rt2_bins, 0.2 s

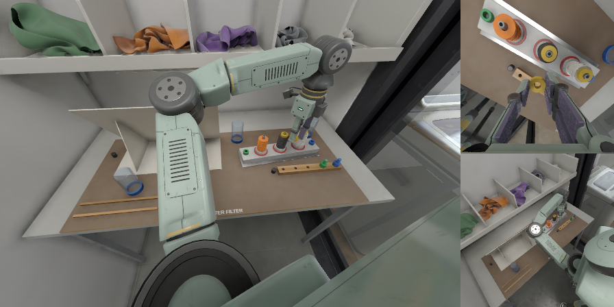R 514 -413 956, 0 -1 -100, 29 -96 1, 26. Base. Head -24 47. Camera 229 -32 1307, 62 -28 -73, -41 -91 0

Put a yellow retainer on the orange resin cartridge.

0 147 156 129 128 128 128 210 128 128 128 128 128
